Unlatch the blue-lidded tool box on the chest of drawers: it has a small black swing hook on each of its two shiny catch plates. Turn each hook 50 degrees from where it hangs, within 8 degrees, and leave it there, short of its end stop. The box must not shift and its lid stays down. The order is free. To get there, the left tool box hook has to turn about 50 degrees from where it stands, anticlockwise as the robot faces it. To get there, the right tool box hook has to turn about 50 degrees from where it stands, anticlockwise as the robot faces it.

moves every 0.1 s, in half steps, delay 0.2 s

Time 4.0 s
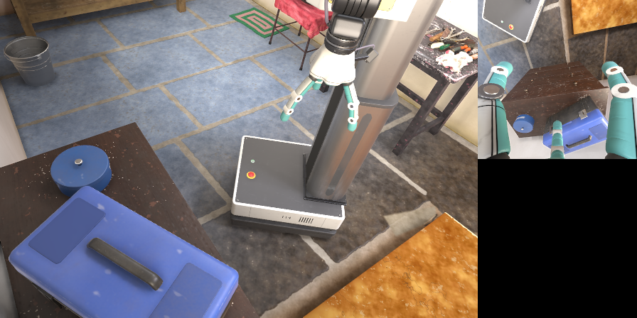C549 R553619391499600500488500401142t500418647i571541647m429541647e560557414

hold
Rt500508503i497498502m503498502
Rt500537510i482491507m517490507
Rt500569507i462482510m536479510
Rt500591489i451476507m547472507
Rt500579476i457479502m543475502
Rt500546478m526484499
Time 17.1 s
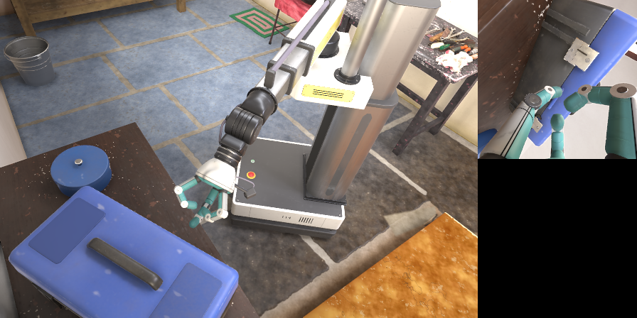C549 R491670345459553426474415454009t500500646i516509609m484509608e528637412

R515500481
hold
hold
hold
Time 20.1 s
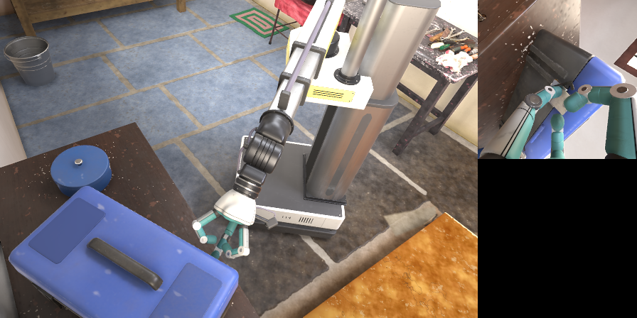C549 R501675329461560430471420447009t500500647i516509609m484509608e534637394

R525486552493500504500
R531486563493500504500
R537486571494500503500
R537488569494500503500
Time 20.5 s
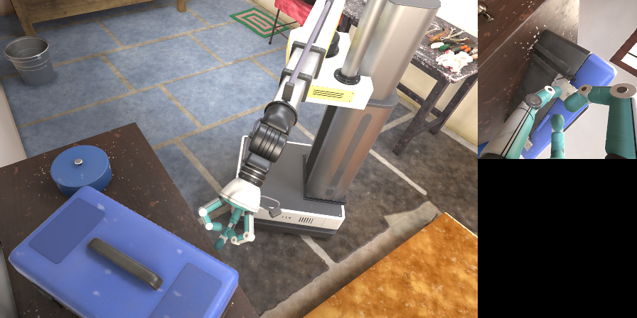C549 R505672337460556428473417451009t500500647i516509609m484509608e537637402

R532492559
R523496545496500501500
R513498524
hold
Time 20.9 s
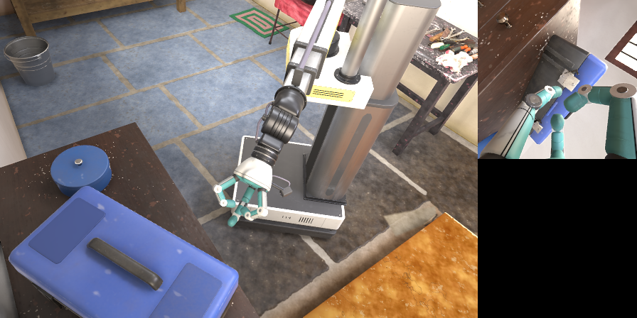C549 R512670350459553426474415453009t500500647i516509609m484509608e545637417

R500500500
hold
hold
Rt500496501i501501503m499501504
Rt500476507i508505521m491505522
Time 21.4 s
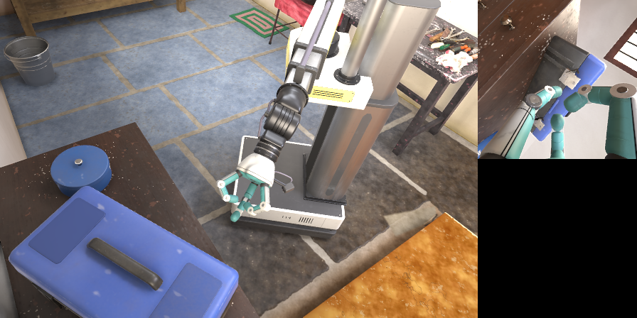C549 R513670352459552425474415454009t500500647i516509609m484509608e546638421

Rt500451507i529517536m471517537
Rt500433501i543525534m457525534
Rt500442493i546526517m454526517
Rt500464491i530517503m470517503
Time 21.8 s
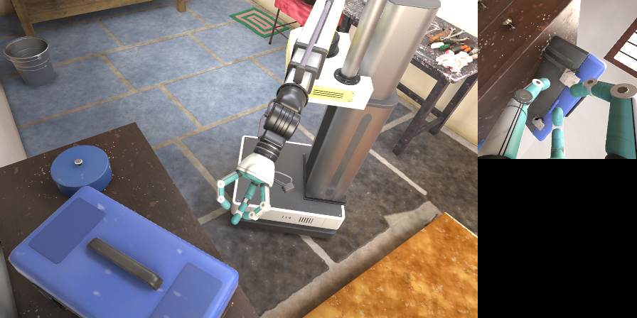C549 R512670352459552425474415454056t500466655i532519637m468519638e546638421

Ri515508498m485508498
Rt500495498i505503499
hold
hold
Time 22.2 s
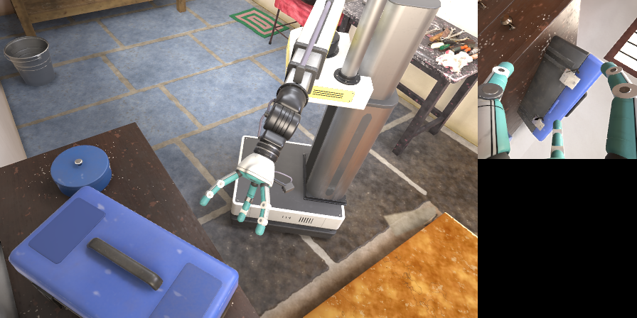C549 R512670352459552425474415454142t500419647i570540647m430540647e546638421

hold
hold
hold
hold
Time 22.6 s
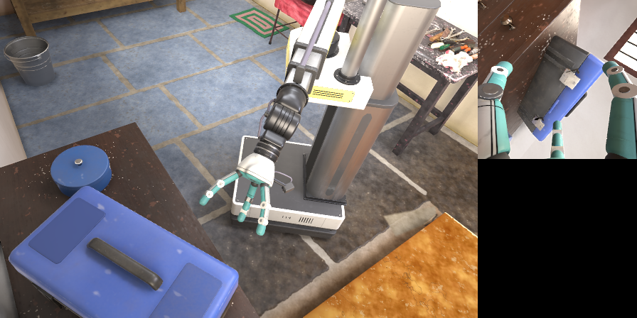C549 R513670352459552425474415454142t500418646i571541646m429541647e546638421

hold
hold
hold
hold
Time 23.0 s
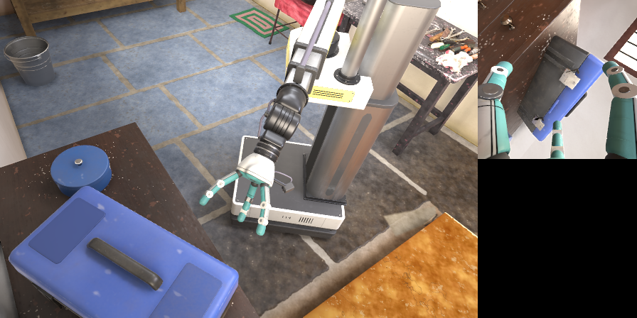C549 R513670352459552425474415454142t500418646i571541646m429541647e546638421

done
